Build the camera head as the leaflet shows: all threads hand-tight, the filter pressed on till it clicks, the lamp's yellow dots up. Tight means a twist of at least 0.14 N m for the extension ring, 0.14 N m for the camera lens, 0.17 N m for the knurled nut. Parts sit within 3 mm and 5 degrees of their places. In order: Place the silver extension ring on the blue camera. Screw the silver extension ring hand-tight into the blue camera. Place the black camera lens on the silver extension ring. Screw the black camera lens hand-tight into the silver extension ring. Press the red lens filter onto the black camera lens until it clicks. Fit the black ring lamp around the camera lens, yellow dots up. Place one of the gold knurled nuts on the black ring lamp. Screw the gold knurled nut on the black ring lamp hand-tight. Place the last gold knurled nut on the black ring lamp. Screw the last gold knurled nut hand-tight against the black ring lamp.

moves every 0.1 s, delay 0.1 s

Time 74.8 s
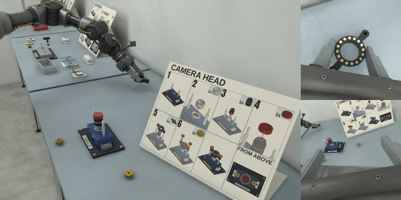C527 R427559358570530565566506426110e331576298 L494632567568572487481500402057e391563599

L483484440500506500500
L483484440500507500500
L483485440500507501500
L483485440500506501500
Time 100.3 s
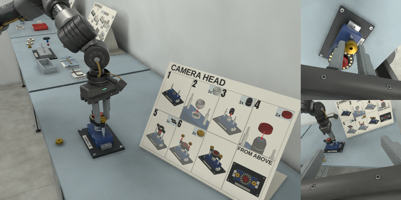C527 R427559358570530565566506426110e331576298 L466620453500600500421500439024e423531496

L500500499499555500500e500499502
L500499499499535500500
L500499499500513500500
hold
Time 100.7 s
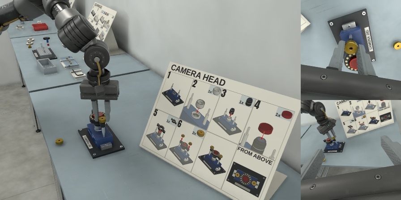C527 R427559358570530565566506426110e331576298 L466620453500600500400500508024e423531497

hold
L500499499499498500515
L500499499499492500508
L500499499500472500500
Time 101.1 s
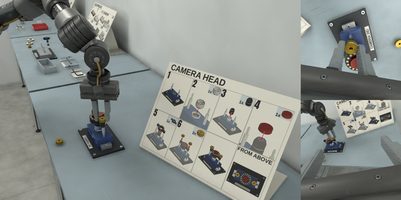C527 R427559358570530565566506426110e331576298 L466620453500600500400500510024e423531497

L500500500500452500500
L500500501500442500500
L500500501500440500500
L500500500500441500500e503508500
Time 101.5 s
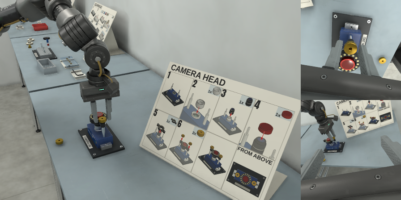C527 R427559357570530565566506426110e331576298 L466620452500600500412500452032e425535498

L499500500500441500500e501502499
L499500500500441500500e500499499
L500500500500441500500e499498499
L500500501500440500500e500500499
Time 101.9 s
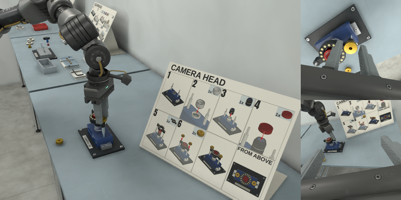C527 R427559357570530565566506426110e331576298 L466620452500600500481500402032e425536498

L500500501500440500500e501501499
L500500500500440500500e500500499
L500500500500441500500e500500499
L500500500500441500500e500500499
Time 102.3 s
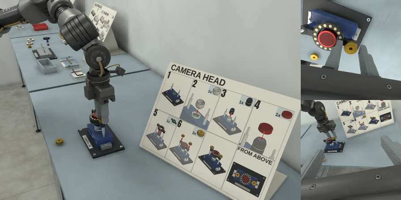C527 R427559358570530565566506426110e331576298 L466620452500600500564500423032e425536498

L500500500500441500500e500501500
L500500500500441500500e500501500
L500500500500441500500e500501500
L499499500500442500500e499498500
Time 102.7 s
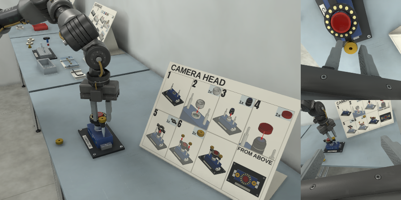C527 R427559358570530565566506426110e331576298 L466620452500600500600500500032e425537498

L499500500500441500500e499499501
L500500500500441500500e500501501
L500500501499445500468e501500502
L500500501499467500500
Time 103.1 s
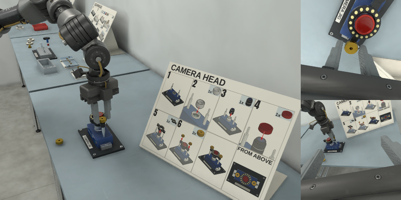C527 R427559358570530565566506426110e331576298 L466620452500600500565500576032e425537498

L500500501500495500500
L500500500500525500500
L500500500500548500500e495488496
L500500500500558500500
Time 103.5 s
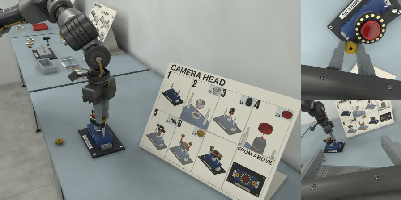C527 R427559358570530565566506426110e331576298 L466620452500600500554500584024e425536498

L500500500500560500500
L500500500500559500500e497494497
L500500500501559500500e499499498
L500500500500559500500e500500499
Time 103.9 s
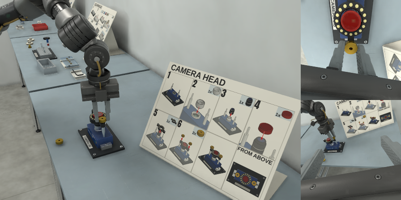C527 R427559358570530565566506426110e331576298 L466620452500600500599500514024e423531497

L500500500500559500500e500500500
L500500500500559500500e500501500
L500500500500559500500e500500500
L500500500500560500500e500500500
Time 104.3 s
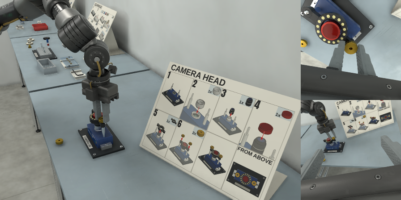C527 R427559358570530565566506426110e331576298 L466620452500600500574500433024e423531497

L500500500500559500500e499499500
L500500500500559500500e499499500
L500500500500560500500e500500500
L500500500500559500500e500499501
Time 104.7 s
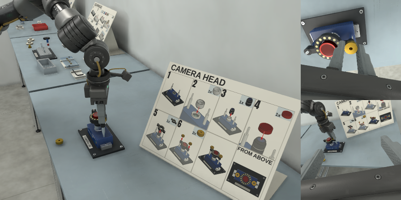C527 R427559358570530565566506426110e331576298 L466620452500600500495500400024e423531496

L500500500500560500500e500500501
L500500500500559500500e500500501
L500500500500559500500e500500501
L500500500500559500500e500500501
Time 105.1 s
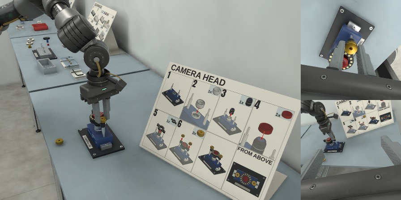C527 R427559358570530565566506426110e331576298 L466620453500600500420500440024e423531496

L500500500500556500500e500500500
L500500500500535500500
hold
hold
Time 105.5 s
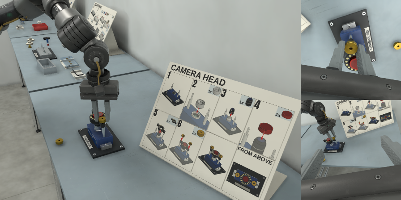C527 R427559358570530565566506426110e331576298 L466620453500600500400500509024e423531497

hold
L500499500500498500515
L500499500500492500508
L500499500500473500500
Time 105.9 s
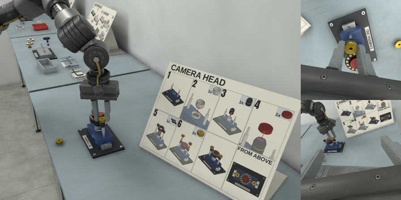C527 R427559358570530565566506426110e331576298 L466620452500600500400500508032e423531496

L500500500500453500500
L500500500499443500500
L500500501500441500500
L500500501500441500500e503508501
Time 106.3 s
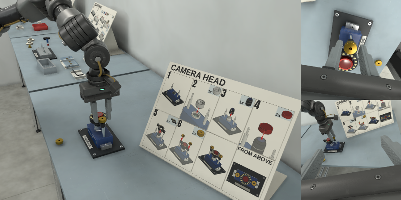C527 R427559357570530565566506426110e331576298 L466620452500600500418500443032e425534498

L499500500500441500500e501503499
L500500500500440500500e500500499
L500500500500441500500e500500499
L500500500500441500500e500500499
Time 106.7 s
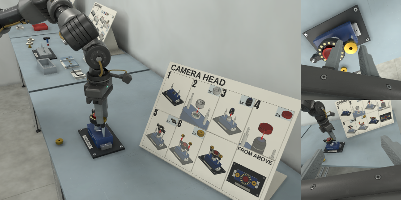C527 R427559357570530565566506426110e331576298 L466620452500600500492500400032e425537498

L500500500500441500500e499498499
L500500500500441500500e500500499
L499499500500441500500e500500500
L500500500500441500500e500501500
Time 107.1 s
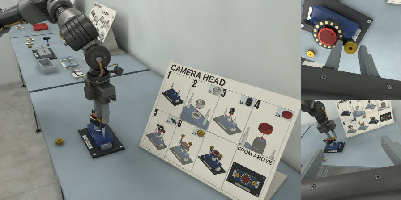C527 R427559358570530565566506426110e331576298 L466620452500600500571500429032e425536498

L500500500500441500500e500501500
L500500500500440500500e500500500
L500500501500441500500e499497500
L500500501500440500500
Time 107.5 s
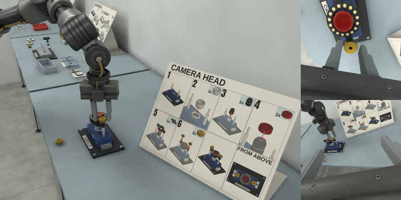C527 R427559358570530565566506426110e331576298 L466620452500600500600500509032e425537498

L499499500500440500500e501503501
L500500500500441500500e499498500
L500500500500445500468
L499500500500467500500
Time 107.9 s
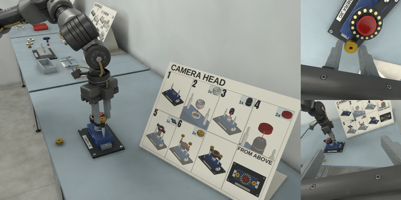C527 R427559358570530565566506426110e331576298 L466620452500600500557500582032e425537498

L499500501500494500500
L500500500499526500500e498493500
L500500500500548500500
L500500500500558500500
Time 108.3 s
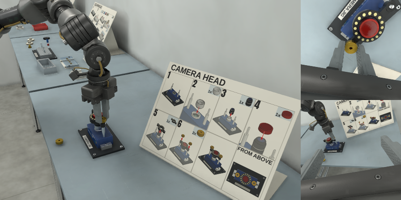C527 R427559358570530565566506426110e331576298 L466620452500600500562500578024e425537498

L500500500500560500500e494486496
L500500500500560500500
L500500500500559500500e498495498
L500500500500559500500e500500499
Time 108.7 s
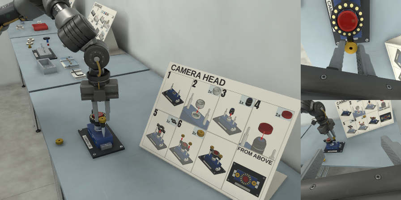C527 R427559358570530565566506426110e331576298 L466620452500600500600500501024e423531497

L500500500500559500500e500501499
L500500500500559500500e500501499
L500500500500559500500e500500500
L500500500500559500500e500500500
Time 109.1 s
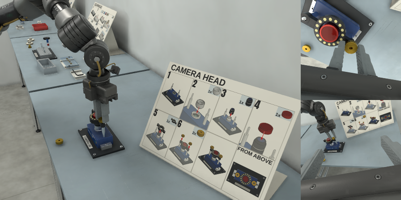C527 R427559358570530565566506426110e331576298 L466620452500600500566500425024e423531497

L500500500500560500500e500500500
L500500500500560500500e500500500
L500500500500559500500e500500500
L500500500500559500500e499499500
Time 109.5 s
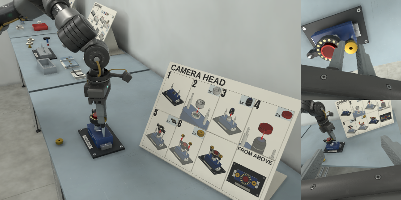C527 R427559358570530565566506426110e331576298 L466620453500600500483500401024e423531497

L500500500500559500500e500500500
L500500500500560500500e500500500
L500500500500559500500e500500500
L500500500500559500500e500500500
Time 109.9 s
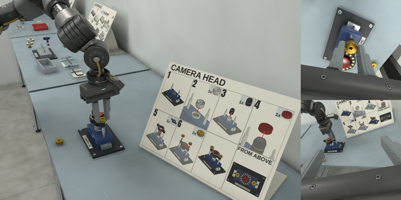C527 R427559358570530565566506426110e331576298 L466620453500600500414500450024e423531497

L500500500500555500500e500500501
L500500500500535500500
L500500499500513500500
hold
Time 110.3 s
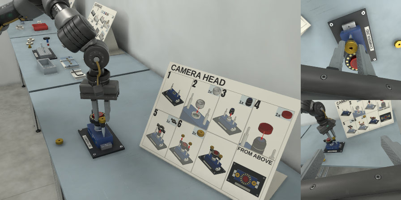C527 R427559358570530565566506426110e331576298 L466620453500600500401500510024e423531496

hold
L500500500499498500515
L500500500499492500509
L500499499500472500500
L500499500500452500500
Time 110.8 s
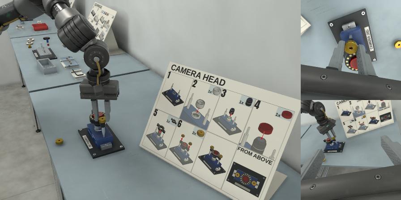C527 R427559358570530565566506426110e331576298 L466620452500600500400500506032e423531497

L500500500500443500500
L500501501500441500500
L500500501500440500500e504509501
L500500501500440500500e501501500
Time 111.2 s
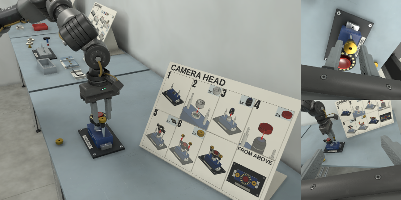C527 R427559358570530565566506426110e331576298 L466620452500600500424500435033e425536498

L500500500500441500500e499498498
L499500500500441500500e500500499
L500500500500441500500e500501499
L500500500500441500500e500500499
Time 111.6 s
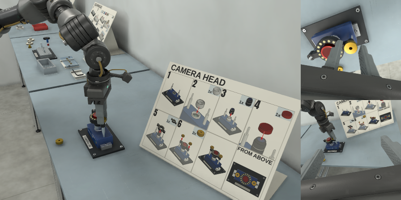C527 R427559357570530565566506426110e331576298 L466620452500600500502500400033e425537498

L500500500500440500500e500500499
L500499500500440500500e500500500
L500500500500441500500e500501500
L500500500500442500500e500500500
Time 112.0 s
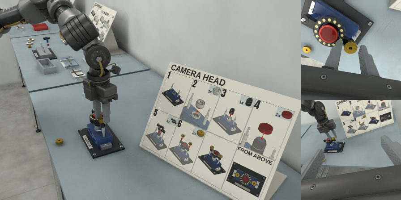C527 R427559358570530565566506426110e331576298 L466620452500600500579500438033e425537498

L500500500500441500500e499498500
L499500501500441500500e500499500
L499500500500440500500e500501501
L500500500500441500500e500501500
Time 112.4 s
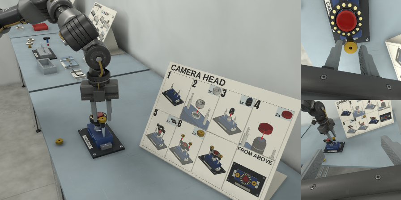C527 R427559358570530565566506426110e331576298 L466620452500600500598500520033e425536498

L500500500500441500500e500501500
L500500500500444500468e499498501
L500500501500467500500
L500499501500494500500
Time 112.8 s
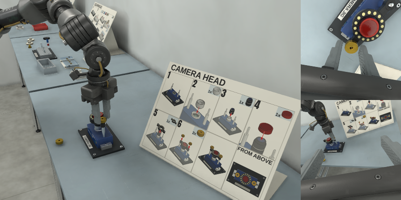C527 R427559358570530565566506426110e331576298 L466620452500600500549500587032e425536498

L500499500499525500500
L500499500499548500500
L500499500500558500500e493485496
L500499500500560500500
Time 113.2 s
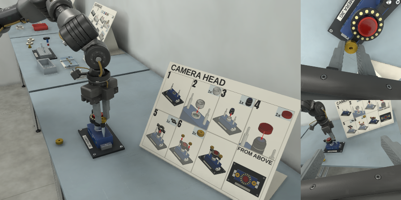C527 R427559358570530565566506426110e331576298 L466620452500600500570500571024e425535498

L500499500501559500500e496494497
L500499500501559500500e499500499
L500499500500559500500e500500500
L500499500499559500500e500499501
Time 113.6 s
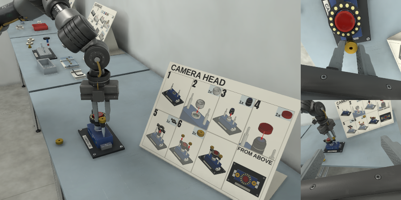C527 R427559357570530565566506426110e331576298 L466620452500600500600500492024e423531496

L500499500500559500500e499499501
L500499500500560500500e500500501
L500499500500560500500e500500501
L501499500500559500500e500500501
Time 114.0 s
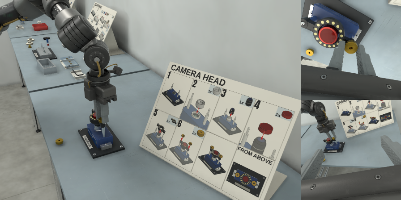C527 R427559358570530565566506426110e331576298 L466620452500600500557500418024e423531496

L501499500500559500500e500501501
L501499500500559500500e499499501
L501499500499559500500e499498501
L501499500499560500500e500499502
